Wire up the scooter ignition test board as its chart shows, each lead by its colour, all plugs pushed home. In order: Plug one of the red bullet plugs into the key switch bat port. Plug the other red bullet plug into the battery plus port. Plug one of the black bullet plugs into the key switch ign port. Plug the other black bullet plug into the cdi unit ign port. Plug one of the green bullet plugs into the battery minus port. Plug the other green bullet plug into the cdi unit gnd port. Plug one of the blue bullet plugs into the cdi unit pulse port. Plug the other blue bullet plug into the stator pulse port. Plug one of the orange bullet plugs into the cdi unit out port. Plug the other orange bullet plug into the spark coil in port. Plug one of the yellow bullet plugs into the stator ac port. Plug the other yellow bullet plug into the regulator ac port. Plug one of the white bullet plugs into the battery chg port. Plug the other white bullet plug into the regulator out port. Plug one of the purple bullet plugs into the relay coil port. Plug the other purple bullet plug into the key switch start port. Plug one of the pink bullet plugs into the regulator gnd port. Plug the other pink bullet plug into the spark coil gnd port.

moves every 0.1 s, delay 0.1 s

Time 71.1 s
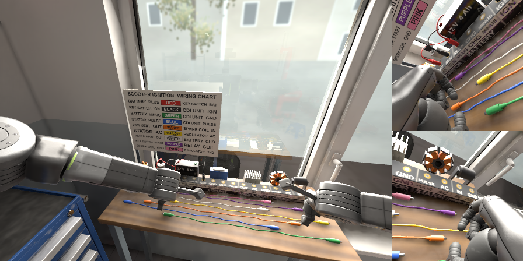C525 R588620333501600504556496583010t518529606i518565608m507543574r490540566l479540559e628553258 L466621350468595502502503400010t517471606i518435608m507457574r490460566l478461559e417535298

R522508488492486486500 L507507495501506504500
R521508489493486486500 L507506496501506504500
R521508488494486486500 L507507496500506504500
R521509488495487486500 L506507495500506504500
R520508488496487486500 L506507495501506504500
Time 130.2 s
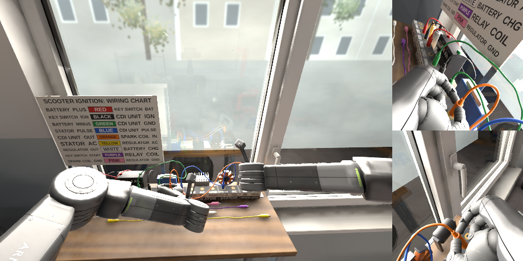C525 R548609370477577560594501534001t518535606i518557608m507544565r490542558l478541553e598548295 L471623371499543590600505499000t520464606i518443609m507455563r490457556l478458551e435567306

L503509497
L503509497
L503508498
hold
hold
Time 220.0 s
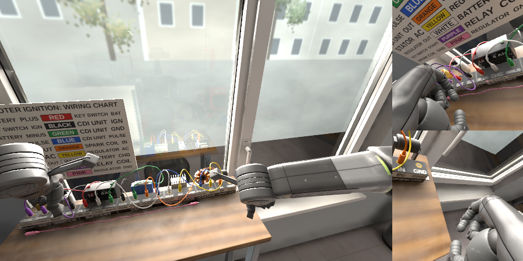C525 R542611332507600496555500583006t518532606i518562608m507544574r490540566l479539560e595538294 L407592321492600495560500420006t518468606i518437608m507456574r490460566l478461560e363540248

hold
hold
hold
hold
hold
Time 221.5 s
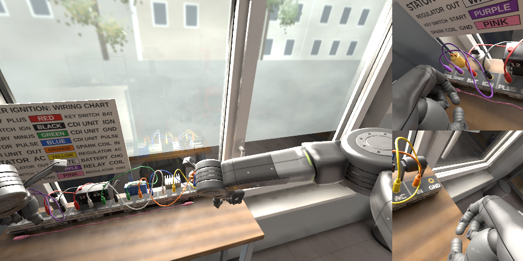C525 R518614343495600506575499566000t518535606i519556607m506544574r490540566l479539560e577543305 L383606322504600507588500452000t518464606i519444608m507456574r490460566l479461559e362553240

R468506513506511505500t500503499i500497499m500500499r500500499l500500499 L468519499507481498500i500499500
R471508511507511505500t500500501i500502501m500500501r500500501l500500501 L472518499507481498500t500499501
R476510509507512504500 L477517499507481499500
R479512508507512504500 L480516499507481499500
R480513508507512504500 L482516500508481500500
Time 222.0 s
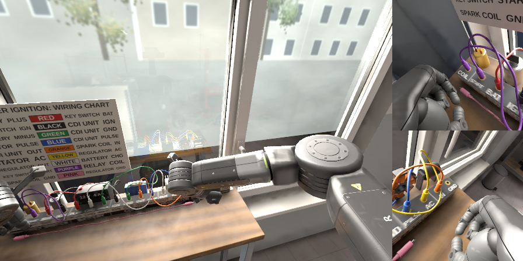C525 R503618350490598518587500549000t518537606i519557608m506544574r490540566l478539560e560548309 L368617322504598520599500483000t518463606i519444608m507456574r490460566l479461560e361557236

R481514508507512504500 L482516500508481500500
R481513507507512503500 L483515499507481501500
R483512506506511502500 L484514499506483501500
R487509505505509502500e483508498 L488510499505487501500e501507506
R492505503504506501500e485512499 L492506499504491501500
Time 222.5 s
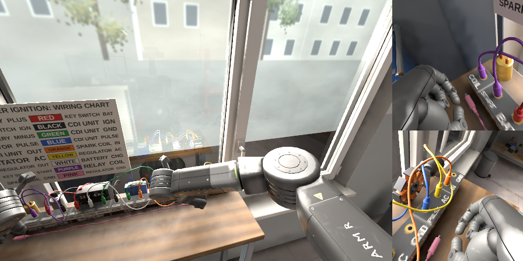C525 R494625354491595530595500531000t518537606i519557608m506544574r490540566l478539560e546556310 L359625323495595531599500514000t518462606i519444608m507456574r490460566l479461560e362558239

R497502501 L497502499
hold
hold
hold
hold
R498503505500500501500e496509500 L497503504
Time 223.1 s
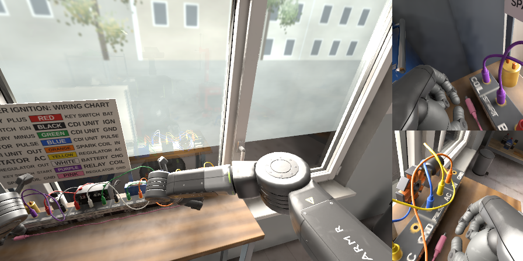C525 R492626355491594533596500527000t518537606i519557608m506544574r490540566l478539560e543559310 L357626323493594533598500520000t518462606i519444608m507456574r490460566l479461560e362559241

R496507511e494518499 L493508510500499500500
R494512516e490524498 L491512514e503503514
R494513517e488522497 L491512515e504503514
R496514510e490516497 L494514509
R499513504e492507498 L498512503
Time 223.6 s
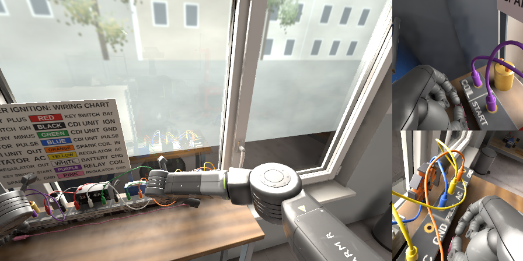C525 R490631361491594532596500527000t518537606i519557608m506544574r490540566l478539560e540567309 L354631328493594533598500521000t518462606i519444608m507456574r490460566l479461560e363559246

R501512500 L501511499
R501510498 L501510498
R502506495 L502506496500500499500
R503502491 L503502491
R506499484 L505499483
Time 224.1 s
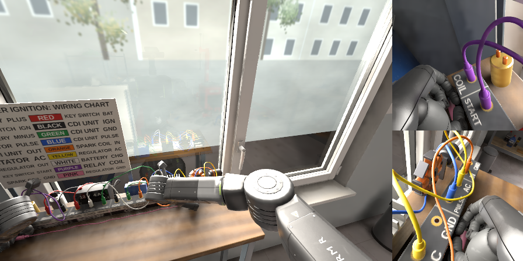C525 R489637361490594533596500527000t518537606i519557608m506544574r490540566l478539560e539570308 L354637328493594533598500521000t518462606i519444608m507456574r490460566l479461560e363560247

R507498477 L506498476
R507499473 L507499472t499501500
R507499472 L508498472
R507498474 L508497474
R507495477t500497500i499503500 L507495477t500503500i499497500
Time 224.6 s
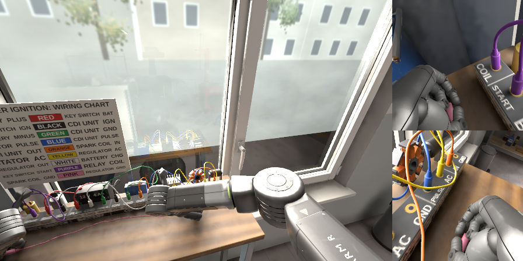C525 R492637351490594533596500527000t518537606i519557608m506544574r490540566l478539560e544569309 L356637318493594533598499521000t518463606i519444608m507456574r490460566l479461560e361562238

R505490483499499500500t500491501i499508500 L505490483500502500500t500508501i499492500
R503487489498496500500t500492501i499507500 L503487489499504500500
R501487496496492499500 L502486495496507500500
R501489499494488497500t500499499 L501488499494511500500t500502499
R501492500493485496500 L501491501492515500500t500500499
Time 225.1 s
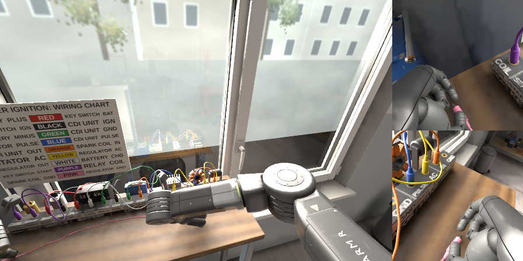C525 R493632344489595529594501534010t518529607i518564608m506544574r490540566l478539560e549565310 L358632311496595530599500514009t517471607i518436608m507456574r490460566l479461560e360563228

R500494500492483496500 L501494500491517500500
R500495500492483495500 L501495500491518500500
R500495500493483495500 L501494500491518501500
R501495499493482494500 L501495499491518502500
R501495499493482494500 L502495500491518503500
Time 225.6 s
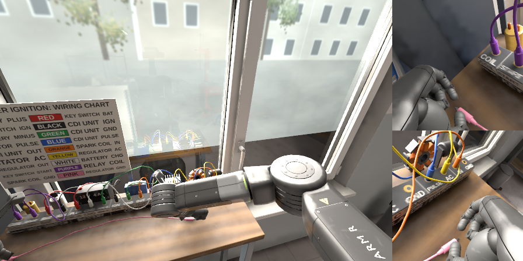C525 R493630343491598514582499557010t518530606i518564608m506544574r490540566l478539560e551561310 L358630310502599517599500487009t517470606i518436608m507456574r490460566l479461560e360563225

R500495500494482494500 L502495500491518503500
R500496500494482493500 L502495500491518503500
R500495500495483493500 L501495500492518504500
R500496499495483492500 L502495500492518505500
R500497499495482492500 L502496499492518505500
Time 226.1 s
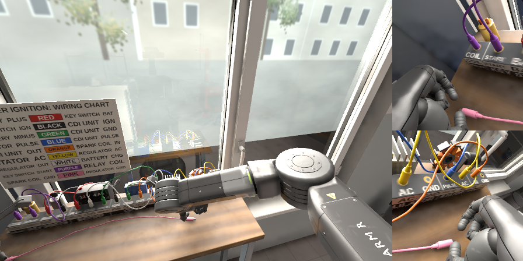C525 R493628343501600501558499581010t518530606i518564608m506544574r490540566l478539560e553556310 L358628310499600500589501454009t517470606i518436608m507456574r490460566l479461560e360564223

R500498499496482492500 L502498500493518505500
R500498500497482492500 L501499500494517506500
R500499500497482491500 L502499500494517507500
R500500500498483491500 L502499501494518507500
R499500500498483491500 L502499501494518507500
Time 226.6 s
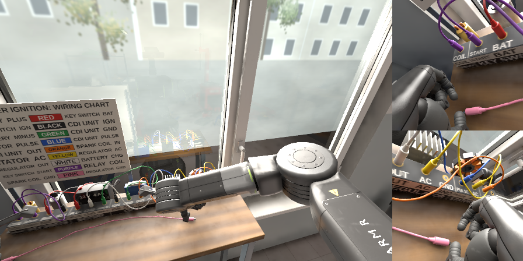C525 R493627343517599497529498596010t518530606i518564608m506544574r490540566l478539560e552552310 L358627310487599490570502429009t517470606i518436608m507456574r490460566l479461560e360564222

R499500500499483491500 L502499500494518508500
R499499500499482491500 L502499500495518508500
R500499499500482491500 L502499500496518508500
R500500499501482491500 L502499500497517509500
R500500499501483491500 L502500500497517509500
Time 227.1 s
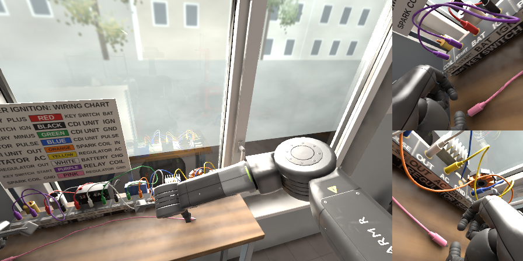C525 R493627343533595503499497600010t518530606i518564608m506544574r490540566l478539560e551549309 L358627310470595488544503410009t517470606i518436608m507456574r490460566l479461560e360564220

R500500500501485492500 L502500500497516508500e501504492
R500499500502488494500 L502499500498512506500
R500500499501492496500 L501499500499508504500
R501498500501496498500 L501498500500504502500
hold
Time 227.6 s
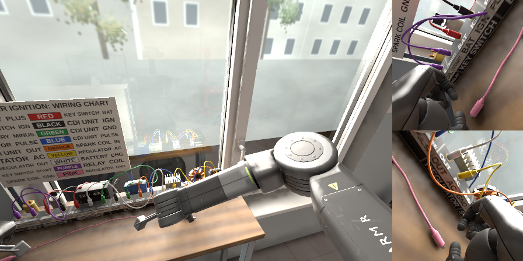C525 R493627343541590513477497597010t518530606i518564608m506544574r490540566l478539560e550547309 L358627311457590492524503403009t517470606i518436608m507456574r490460566l479461560e360564218

hold
hold
R500501499500503500500 L501501500500498500500
R499504499500506500500 L502503500500495500500
R497507498500510500500 L504507500500490500500
R497510498500514500500e486520501 L505510500500487501500
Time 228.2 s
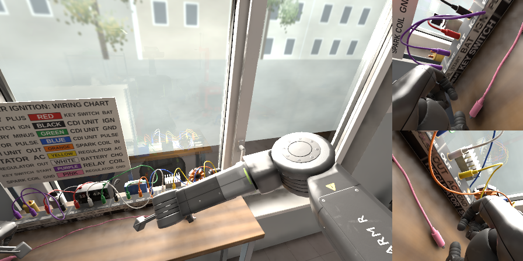C525 R493628343542590511482496598010t518530606i518564608m506544574r490540566l478539560e547549309 L358628311457590491528503404009t517470606i518436608m507456574r490460566l479461560e360564221

R497511499500514500500e488527501 L504512500500488501500
R498513499500513500500e490532501 L504513500501491501500
R499513499500508500500e493525500 L503512499500495500500
R500513498500505500500t500503500i500497500e496521500 L502512498t500497500i500503500
R500509499t500505500i501495500e498516499 L501508499500499500500t500495500i500505500
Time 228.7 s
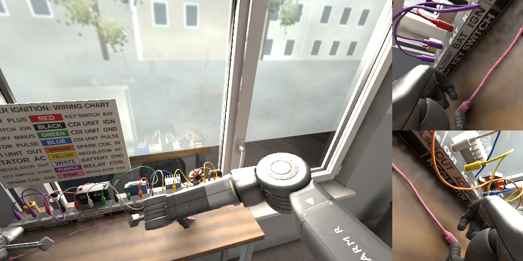C525 R491635343544590502501497600010t518530606i518564608m506544574r490540566l478539560e544561310 L360635311459590484542504410009t517470606i518436608m507456574r490460566l479461560e360563228

R501509499e500516500 L501507499
R501505500i501495500e501512500 L501503500i501505500
Ri500495500e501510500 Li500505500
Rt500501500 Lt500499500
R501503499t500499499i500499499l501500499 Lt500501499i500501499
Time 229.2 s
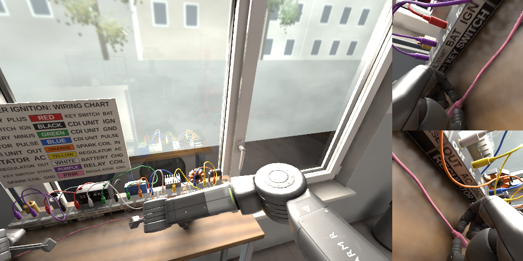C525 R491637343543590502503496600002t518534606i519559608m506544574r490540566l478539560e544567310 L359637311459590484543504410002t517466606i518441608m507456574r490460566l479461560e360564230

Rt501502498i501497498m500500497r500500497l501500498 Lt501498498i501503498m500500498r500499498l500499498
Rt501505497i501495497l501500497 L502502498t501495497i501505497m500500497r500500497l500500497
Rm500500497r500500497 Lt501494498m500500497
Rt501506498i501493498m500500497r500500497l501500497 Lt501493498i501507498m500500497r500500497l501500497
Rm500500497r500500497 Lm500500497r500500497
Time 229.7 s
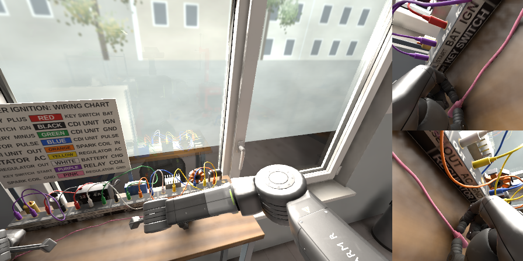C525 R491638343544590502503496600001t518535605i519558607m506544571r490540563l479539557e544567310 L360638311459590484543504410001t517465605i519442607m507456571r490460563l479461557e360564230

Rm500500497r500500497l500500498 Lm500500497l501499498
Rt501507497m500500497r500500497l500500498 Lt501493497m500500497r500500497l500500498
hold
Ri501493497m500500497r500501497l500501498 Lm500500497r500499497l500500498
R500500498 L502499499
R500497498m500500497l500501498 L502495499m500500497l500499498
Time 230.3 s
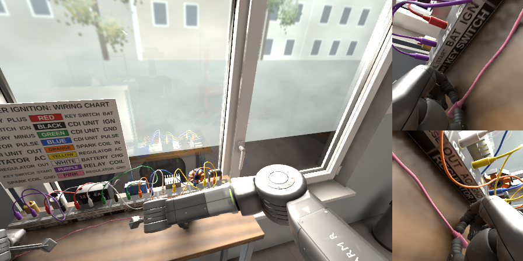C525 R491638343544590502503496600001t518535605i519557607m506544566r490540559l479539553e544567310 L360638311459590484543504410001t517465606i518442607m507456566r491460559l479460553e360564230

R499491498 L504486499i501508497m500499498r499499499
R499483499t500506497i501494497m500501498r499501499l500501499 L505476500t501494497i501507497l500499499
R499478499t500503499i501496499 L511470502500499500500t501496499i501504498m500499499r499499499l500499499
R500476499i501497499m500501500r500502500 L519470504500498499500t501497499m499500500r500498499l500499500
R505477500499501501500m500500501l500500501 L530472508501496498500m500500501r500499500l500500501
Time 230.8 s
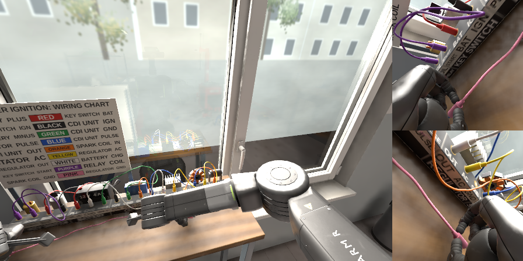C525 R490632343544590502503496600001t517535606i518557608m506545563r490542557l478541551e544564310 L362630311459590484544504410001t517465606i518443608m507455563r490458557l478459551e360563228

R513478503499502501500m500500502r500501501 L541475512501495497500r500500501e502491532
R524480507500503502500r500500501 L549478515500494497500t500496498e506488543
R532482509500504503500 L552478516500493497500t500495498e510485550
R538483511499505503500 L555479516501492496500t500496498r500499499
R539482511499505503500 L555479515501492496500l500499499
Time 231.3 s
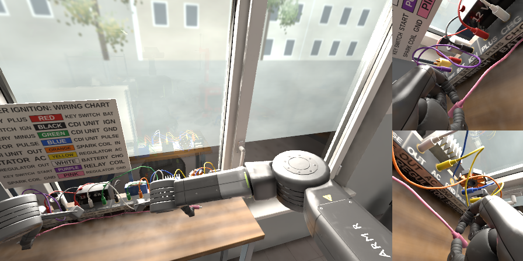C525 R500622345541591499508497600002t517535606i519557608m506545565r490543558l478541552e557557310 L384618318466592481553502415001t517465606i519443608m507455564r490458557l478459552e364557249

R539482511499505503500 L554479515501492496500t501495497i501505497m500500499
R538483510500505503500 L553480515501493497500t501494497i501506497
R538483510500505503500 L552480516502493497500t501496499i501504498
R539483510500505503500e533496492 L552481517503492495500i500504498e531484544
R539483510500505503500 L552483519504490493500t500497499i500503498m500500501r500500501l501501501e535477539
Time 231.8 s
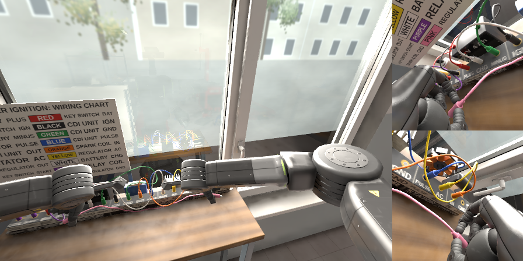C525 R516615350536593496515499599002t517535606i519557608m506545565r490543558l478541552e571553308 L408609325473594480562501422001t518465606i519443608m507455563r490457556l478458551e373552269

R539484510500505503500 L550486523507489492500t500496498i500504498e537473535
R538483511500505503500i500496498 L548489526509488491500t500495497i501505497l501500500e536480531
R537484512500505504500 L547490528511488490500t501494497i501506497m500500499r500500499
R534488513501506506500 L546492529512487490500
R530490516502508508500 L546492530513487490500t501493496i502507496
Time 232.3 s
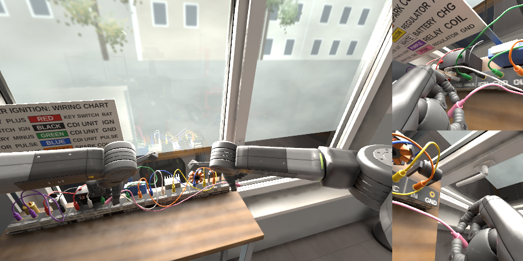C525 R535607356530595492524500597002t517534606i518557608m506545565r490543558l478541552e586550302 L433603337490599488576500435001t517465606i518443608m507455564r490457557l478458552e390543286

R528492517503509509500 L547492530514487491500t501492496
R526493518504509510500 L547492529514487491500i502508496
R526494518504510510500 L547492529514487492500
R525494518505510511500 L546492529515487493500
R524494518505509510500 L544493528516487494500
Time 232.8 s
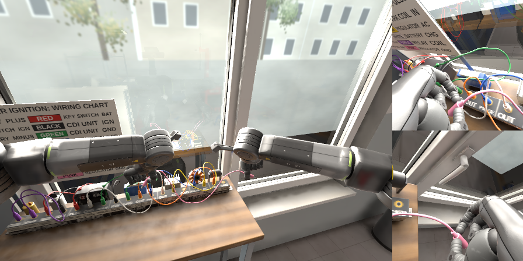C525 R549603366512599494540501592002t517534606i518557608m506545565r490543558l478541552e597552296 L460599355506599513590500457001t518465606i520443608m507455563r490457556l479458551e413544300

R524494518506509510500 L541495525516487494500
R524494519506510510500 L534498519516488495500
R524494519506510510500 L525503512517488495500
R523494518506509509500 L516509505517489496500t501495498i499506497r500499499
R523493518507509509500 L510512501518489496500t501497499i499504498
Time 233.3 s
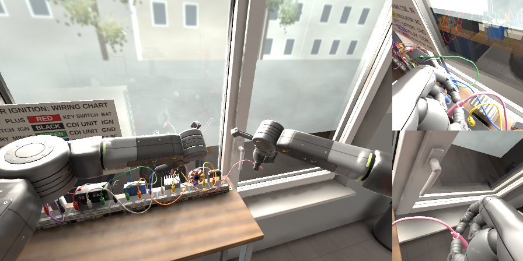C525 R560602375495600502553501585002t517534606i518557608m506545565r490543558l478541552e601554293 L476598366509592538597501476001t518465606i520443608m507455563r490457556l479458551e428547304

R524493518507510509500 L507513499518490497500m500500501r500500501
R524493518507510509500 L507513498518490498500l500500501
R523495517508510508500 L507513499518490499500m500500502
R521496517508509508500 L508513499518489499500
R514498513509509508500 L508513499518489500500
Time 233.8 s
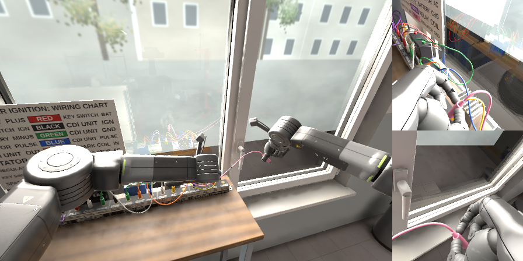C525 R572599386480597517567501574002t517534606i518557608m506545565r490543558l478541552e605557290 L481605368502573568600501496001t518466607i519443608m507455564r490457557l478458552e437555306

R504501507509509508500 L508513498517489501500
R491507500509508508500 L507513499517490502500
R481510496510508508500 L506513499517490502500e525528498
R475514493510508508500 L505514501514492502500e521532497
R473515491510508508500 L503515503510494501500t500496498i501504497r500501500e516532496
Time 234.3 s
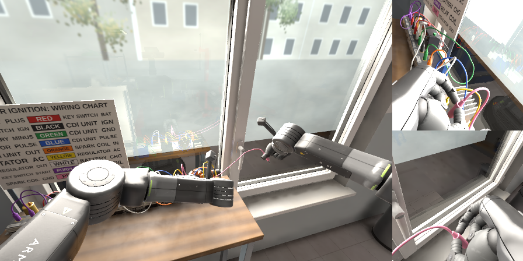C525 R570602389471589535577500563002t517534606i518557608m506545565r490543558l478541552e607561289 L484611369487550585599502514001t518466607i519443608m507455565r490457557l478458552e449567306

R474515491510507507500 L500513506506497501500e511527496
R475513491510507507500 L498513507503498500500e506523496
R478511492508506506500 L497512507l501501500e502518496
R484508494506504504500 L497509505
R490504497504502502500 L498504503
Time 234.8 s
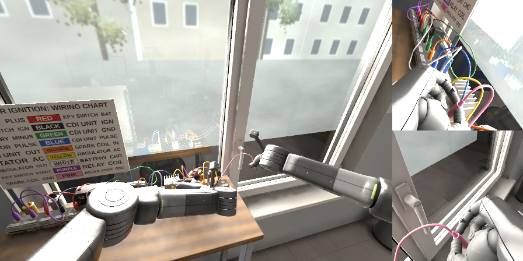C525 R558608386466578552584501554002t517534606i518557608m506545565r490543558l478541552e606567289 L484618372482544588598501519001t518465606i519443608m507455565r490458558l479459552e452577304

R495501498
hold
hold
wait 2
L498499499
R498498499500501500500 L497499499
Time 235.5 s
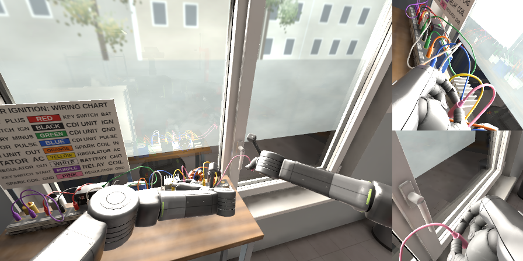C525 R557609386466577555585500553002t517534606i518557608m506545565r490543558l478541552e606568289 L484619373482544588598501519001t518465606i519443608m507455565r490458558l479459552e452578304

hold
hold
hold
L498500499
L498501498500500501500
L498503498
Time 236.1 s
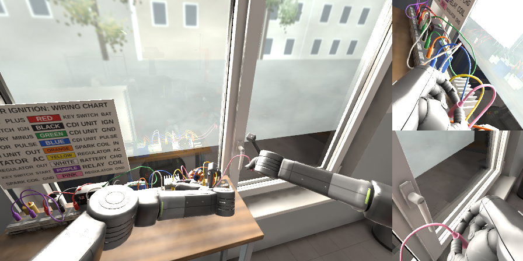C525 R557609386466577555585500552002t517534606i518557608m506545565r490543558l478541552e606568290 L484619373482544588598501519001t518465606i519443608m507455565r490458558l479459552e452578304

L499503498
L499504499500501500500
L499504499
L498504499
L499504499
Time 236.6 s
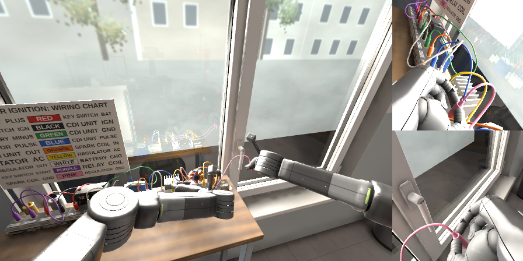C525 R557609386466577555585500552002t517534606i518557608m506545565r490543558l478541552e606568290 L484621373483544588598502518001t519466606i519443608m507455565r490458558l479459552e452579304

Li500504498m500500499
Ll500499500
Lt500495498i501505498r499499499l500499499
Lt500494497i501506497m500500499
Lt500493497i502507497
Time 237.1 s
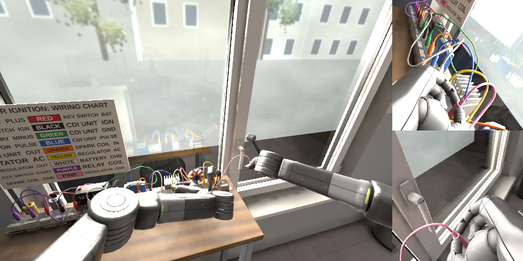C525 R557609386466577555585500552002t517534606i518557608m506545565r490543558l478541552e606568290 L483622373483544588598502518001t519465606i519443608m507455564r490458557l478458552e452579304

L500501498t500488494i502511494
Lt501482490i503517490
L500501497t501481489i503517489
L501502496
L501502496i503518488r500500499
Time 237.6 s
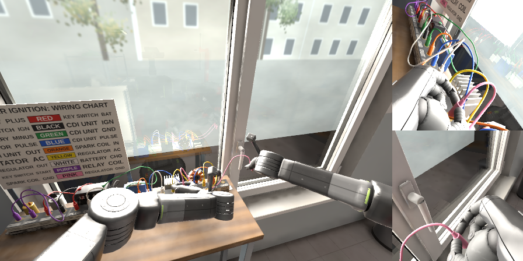C525 R557609386466577555585500552002t517534606i518557608m506545565r490543558l478541552e606568290 L484622372483544588598502518001t519465607i519443608m507455563r490457557l478458551e452579304

L501504497i504518488
L501505497
L502506497
L502506498
L502507498
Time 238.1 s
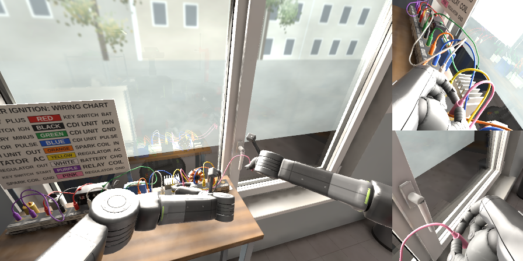C525 R557609386466577555585500552002t517534606i518557608m506545565r490543558l478541552e606568290 L484623372482543588598503518000t520464606i518443608m507455563r490457556l478458551e453580304

L502507498
L503508498
L503509498
L503509498
hold
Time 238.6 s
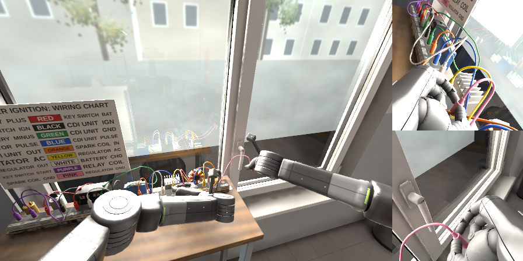C525 R557609386466577555585500552002t517534606i518557608m506545565r490543558l478541552e606568290 L484624372482543588598503519000t521464606i518443609m507455563r490457556l478458551e453581304

hold
hold
L501504498t499487493i503514491m500501502r500500502l500501501
L500502498500500500500t498497498i501503496m499501507r500501503l500501503
L500500498t497503500i500496499r500502508l501503506
L500498494t496505500i499495499m500500506r500501506l501502507
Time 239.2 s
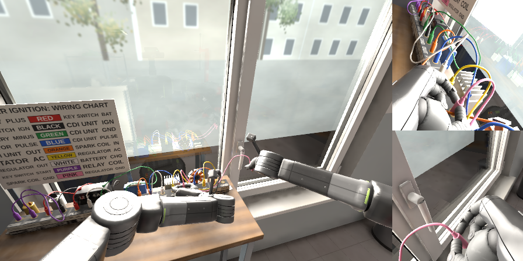C525 R557609386466577555585500552002t517534606i518557608m506545565r490543558l478541552e606568290 L484625372482543588598503519000t521464606i519442608m506456568r490458558l478459553e453581303

L499495490t497505501i499495500m500500502r500501505
L500491484500501500500i500498500m500500502r500500504
L501490479499501500500t500501500m500500502e496486504
L500490478496503499500i500501500e492478505
L497490480492505498500t501499500m500500502e487475506
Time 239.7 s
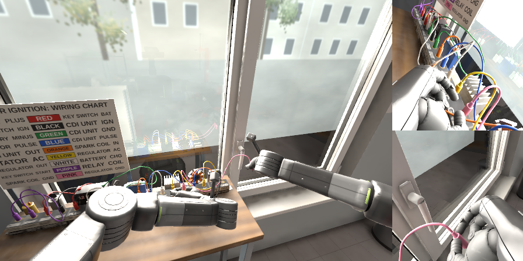C525 R557609386466577555585500552002t517534606i518557608m506545565r490543558l478541552e606568290 L485622365483545588598503517007t517469606i518437608m506456572r490460566l479461559e451578304

L492490483488508498500e477472505
R498499499 L489490484485510498500e473469504
R494498497502501501500 L488490486483511499500e474463502
R489499493504502502500 L488490485483511500500e475465500
R479499488508504504500 L489490486483511500500
